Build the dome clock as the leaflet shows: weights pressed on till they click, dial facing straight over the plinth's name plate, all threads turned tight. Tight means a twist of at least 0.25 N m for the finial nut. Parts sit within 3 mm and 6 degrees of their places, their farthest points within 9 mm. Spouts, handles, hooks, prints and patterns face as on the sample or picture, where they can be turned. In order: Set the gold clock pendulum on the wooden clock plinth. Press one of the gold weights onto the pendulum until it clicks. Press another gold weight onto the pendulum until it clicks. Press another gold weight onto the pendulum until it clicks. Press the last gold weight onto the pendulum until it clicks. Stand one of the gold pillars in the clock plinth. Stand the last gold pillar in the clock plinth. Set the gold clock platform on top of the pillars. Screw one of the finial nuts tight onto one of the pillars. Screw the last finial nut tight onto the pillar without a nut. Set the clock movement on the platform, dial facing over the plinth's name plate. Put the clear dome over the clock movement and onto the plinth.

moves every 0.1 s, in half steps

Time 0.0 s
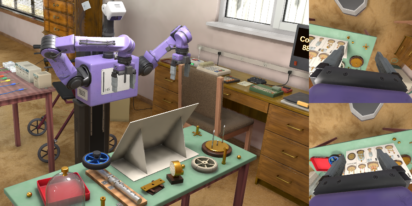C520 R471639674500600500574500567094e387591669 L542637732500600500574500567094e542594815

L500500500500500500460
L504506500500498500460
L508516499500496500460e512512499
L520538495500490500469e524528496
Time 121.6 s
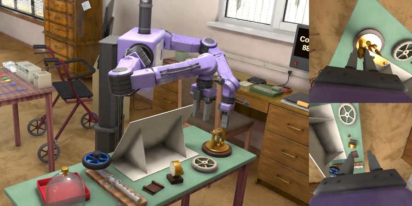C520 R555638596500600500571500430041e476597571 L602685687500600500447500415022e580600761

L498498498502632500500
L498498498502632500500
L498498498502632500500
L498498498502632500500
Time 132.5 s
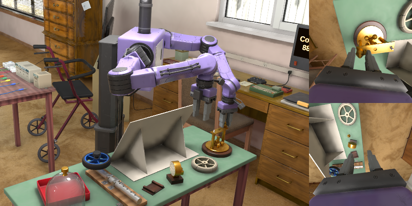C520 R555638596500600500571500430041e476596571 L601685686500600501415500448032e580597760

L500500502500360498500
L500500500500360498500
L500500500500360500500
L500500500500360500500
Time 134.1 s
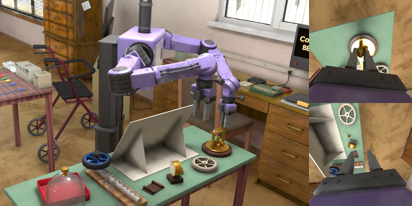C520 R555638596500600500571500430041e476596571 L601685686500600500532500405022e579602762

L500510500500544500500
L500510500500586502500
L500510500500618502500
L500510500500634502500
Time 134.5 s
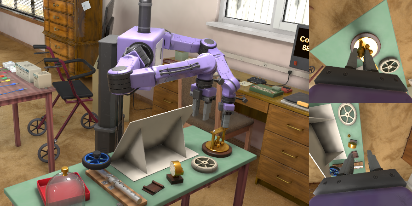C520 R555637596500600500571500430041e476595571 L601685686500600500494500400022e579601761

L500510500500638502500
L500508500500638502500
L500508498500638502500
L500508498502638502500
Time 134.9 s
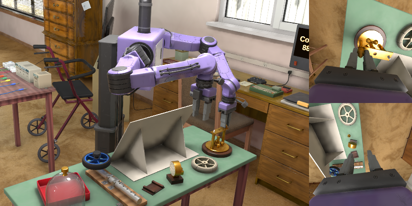C520 R555638596500600500571500430041e476596571 L602685687500600501424500435022e580598760

L498508498502638502500
L498508498502638502500
L498508498500634502500
L498508498500628502500
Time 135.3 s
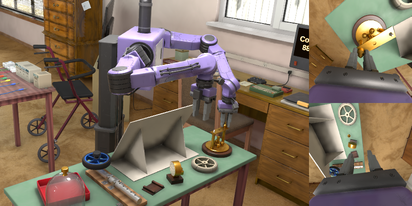C520 R555637596500600500571500430041e476596571 L602685687500600501400500508022e580595759

L498508498502624502500
L496508498502622502500
L496508498502622502500
L496508498502624502500
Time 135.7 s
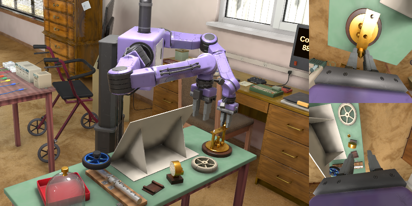C520 R555638596500600500571500430041e476596571 L602685687501600501428500570022e580593758

L496508500500626502500
L498508500500620502500
L500508500500588502500
L500508502
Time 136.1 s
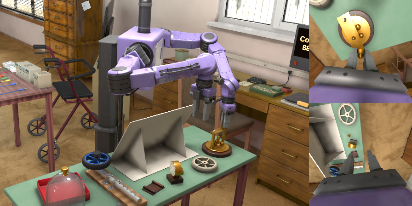C520 R555637596500600500571500430041e476596571 L601685686501600501485499599022e580592757

hold
hold
hold
hold
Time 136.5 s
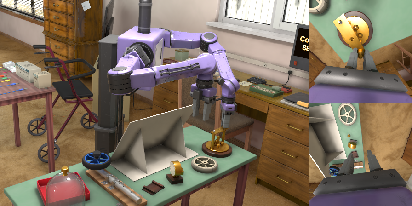C520 R555638596500600500571500430041e476596571 L601685686501600501491499600021e580592757

R504508504500492500495 L500506500500506500511
R507516511500482500500
R509526517500468500500 L500496500
R511530521500460500500 L502476502
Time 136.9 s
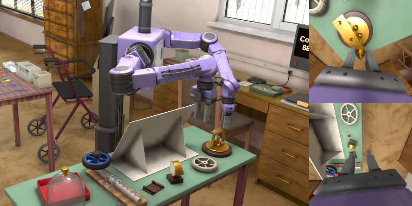C520 R556640598500600500579500439036e477595571 L601685686501600501493499600032e580592757

R510534525500454500500 L500444504
R508536525500452500500 L499420512
R510538525500452500500 L495414540
R510536525500452500500 L493420572
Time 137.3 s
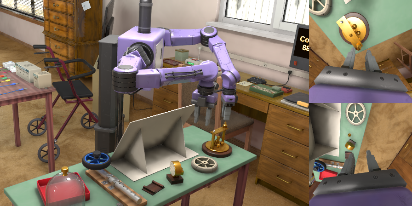C520 R558647602500600500593500463036e480594571 L601673690501600500494500600032e579585762

R510536525500454500500 L491432602
R510536527500454498500e518500499 L490438614
R508536525500454498500e518502499 L488442619
R508536525500452500500 L488444619
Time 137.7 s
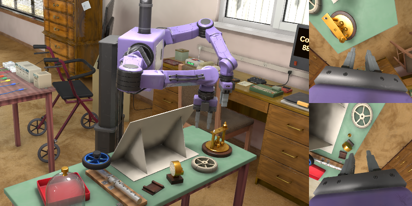C520 R560653606500600500599500490036e484593570 L600662709501600500494500600032e576576780

R507536520500452500500 L488444617
R507536520500452500500 L488446619
R505538520500454500500 L488444619
R503536520500454500500 L488444621
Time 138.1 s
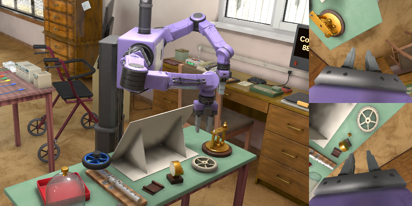C520 R561659609500600499598500518036e488592570 L598652728501600500494500600032e567571799

R499536518502452500500 L488444619
R497536516502452498500 L488446617
R495538514502452498500 L489450611
R493538514500452500500 L489454602
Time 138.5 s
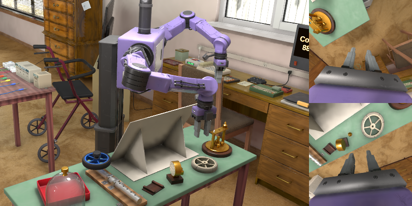C520 R561666612500600500590500545036e490592571 L596643748501600500494500600032e553571816

R493536514500452500500 L493464580
R491536511500454500500 L494476556
R489536509500454500500 L498488530
R485538507500454500500
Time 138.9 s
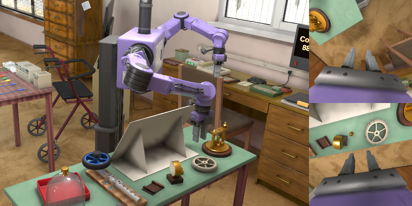C520 R559672614500600500574500567036e492592571 L595639757501600500494500600032e544573823

R483538507500452500500
R482536505500452500500
R480536505500452500500
R478536505500454500500
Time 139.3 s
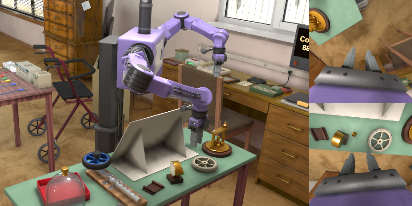C520 R556678615500600500552500586036e492592571 L595639757501600501494499600032e544573823

R476538502500454500500
R476536502500454500500
R474536500500452500500
R474536502502452500500e488514499
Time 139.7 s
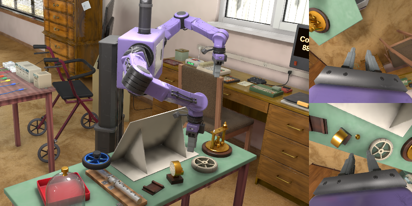C520 R552685615500600500526500596036e491594571 L595639757501600501494499600032e544573823

R472538500502452500500e486514501
R474536500500452500500e488512501
R472536500500452500500
R474536500500452500500
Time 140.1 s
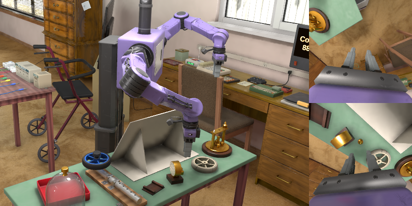C520 R547691615500600501498499600036e489596570 L595639757501600501494499600032e544573823

R476538500500454500500
R480538501500454500500
R484540503500454500500
R488542501500454500500e542480503 Le500500502
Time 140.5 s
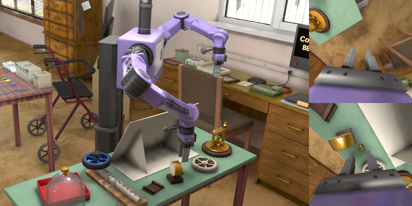C520 R544698616499600500471499596036e490597570 L595639757501600501494499600032e544573823

R492540499500462500500e550474505
R496532498500474500500
R498520498
R500510500
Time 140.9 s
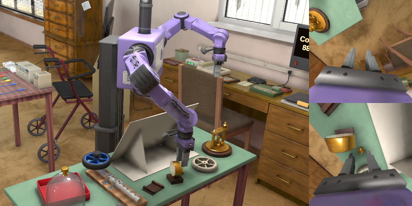C520 R543703616499600500457499590036e497593571 L595639757501600501494499600032e544573823

hold
R500500500
hold
hold
R502512502
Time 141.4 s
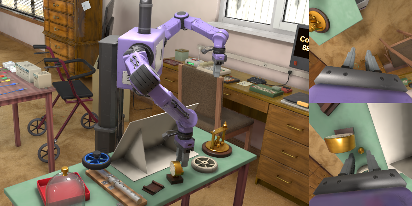C520 R543703616499600500457499590036e497593571 L595639757501600501494499600032e544573823

R504526504500498498500
R504546506
R504558506
R502556504
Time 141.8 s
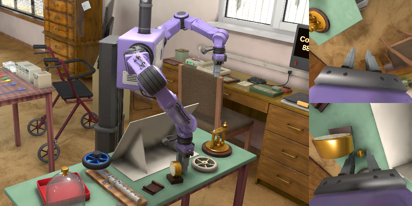C520 R544711616500600500456500590036e504595573 L595639757501600501494499600032e544573823

R502546502
R500528500
hold
hold
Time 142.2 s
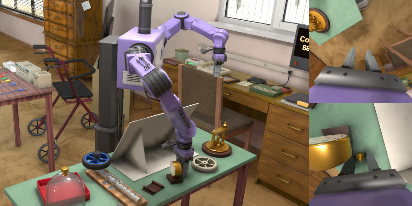C520 R544716617500600501456500590036e509597574 L595639757501600501494499600032e544573823

hold
R500500500498500500463
hold
hold
hold
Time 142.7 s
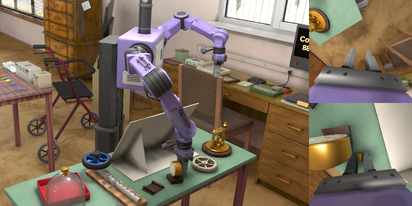C520 R544716617500600500456500590021e509597574 L595639757501600501494499600032e544573823

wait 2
R500488500
R500470500500502500500e494474498 Le500500500
R500440502500508500500e488448497
R500412502500516500500e480424497
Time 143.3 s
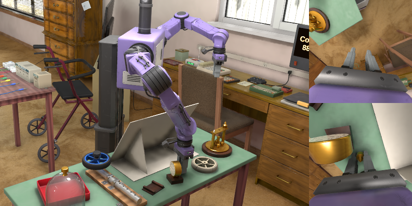C520 R544711617500600500457500590021e508593574 L595639757501600501494499600032e544573823

R502388502500522500500e474408502
R502374504500526502500e469394508
R509370513500530502500e467402512
R518372525500534502500
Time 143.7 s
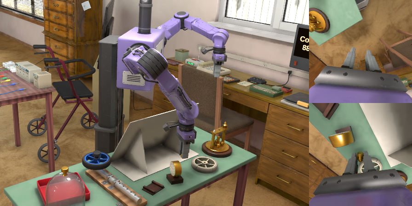C520 R545691617501600500470500596021e503577574 L595639757501600501494499600032e545573823

R537390547500536502500
R554410568500536502500
R568440587500534502500
R579466602500532500500
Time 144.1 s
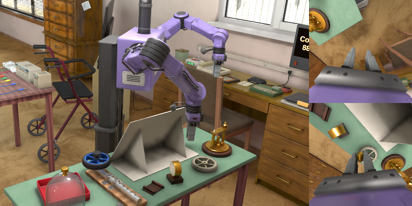C520 R552675627500600499491501600021e507569578 L595639757501600501494499600032e545573823

R585486610502530500500
R585496612502528498500
R585500614502528498500 L498500502
R585500612502528498500 L498500500
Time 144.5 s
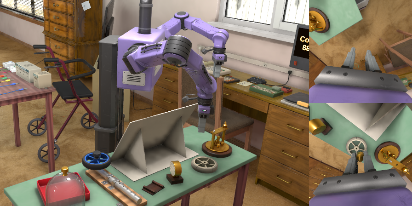C520 R567673645499600499508501600021e528568590 L595639757501600501494499600032e544573823

R585500614502528498500
R583502612504528498500
R575514601502526498500
R564526585502526498500
